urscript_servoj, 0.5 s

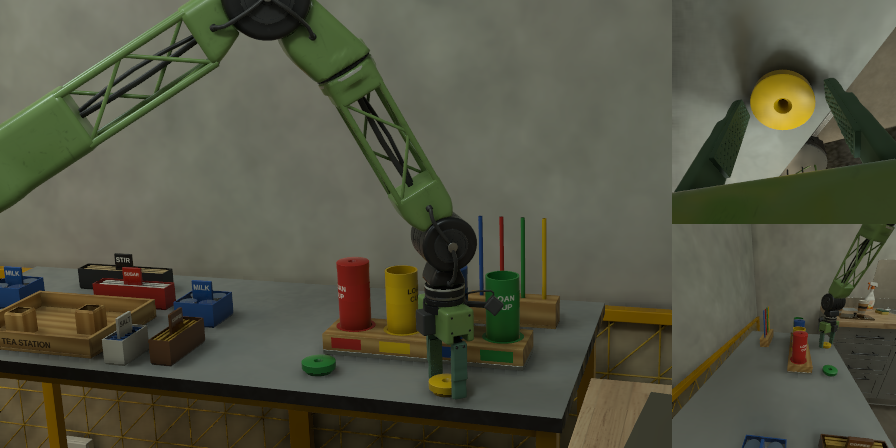R joints 12 55 97 0 28 -10, 892 -172 15, 0 0 -100, -3 -100 0, 78. Torso joints 727. Base. Camera 192 -1573 675, 34 91 -24, 93 -36 -5
servoj([0.2039, 0.9652, 1.6911, -0.0041, 0.4851, -0.1668])
rq_move(65)
set_torso([0.727])
set_base([0.000, 0.000, 0.0000])

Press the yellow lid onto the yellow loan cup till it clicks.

servoj([0.2039, 0.9647, 1.6906, -0.0041, 0.4866, -0.1668])
rq_move(143)
set_base([0.000, 0.000, 0.0003])
